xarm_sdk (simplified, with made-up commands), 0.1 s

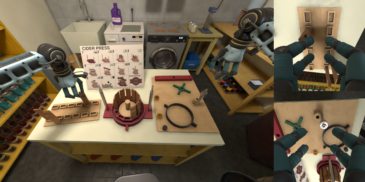R 499 -448 1104, 0 1 -100, -99 15 1, 45, tips 19 -30 131, 19 30 131, -19 30 131, -19 -30 131. L 527 260 1008, 0 -1 -100, -100 -3 0, 19, tips 19 18 131, 19 -17 131, -19 -18 131, -19 17 131. Base. Head -6 48. Camera 133 -9 1426, 67 -7 -74, -11 -99 0
right.set_servo_cartesian([499.5, -448.5, 1103.9, 179.7, 0.4, -98.8])
right.set_gripper_position(340)
right.move_thumb(18.6, -30.4, 130.6)
right.move_index(18.6, 30.4, 131.0)
right.move_middle(-18.6, 29.5, 130.8)
right.move_ring(-18.6, -30.2, 131.1)
left.set_servo_cartesian([526.9, 259.6, 1008.2, 179.8, -0.5, -88.3])
left.set_gripper_position(141)
left.move_thumb(18.6, 17.8, 130.8)
left.move_index(18.6, -16.9, 130.7)
left.move_middle(-18.6, -17.8, 130.6)
left.move_ring(-18.6, 17.3, 130.5)
base.move(0.0, 0.0, 0.0)
head.move(-6.3, 47.5)

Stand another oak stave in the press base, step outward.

right.set_servo_cartesian([499.5, -448.8, 1103.8, 179.6, 0.5, -98.9])
right.set_gripper_position(339)
right.move_thumb(18.6, -31.2, 130.5)
right.move_middle(-18.6, 29.9, 130.8)
right.move_ring(-18.6, -29.7, 131.2)
left.set_servo_cartesian([570.2, 283.4, 997.5, 180.4, 0.0, -91.5])
left.move_index(18.6, -17.2, 130.8)
left.move_middle(-18.6, -17.8, 130.5)
left.move_ring(-18.6, 17.4, 130.5)
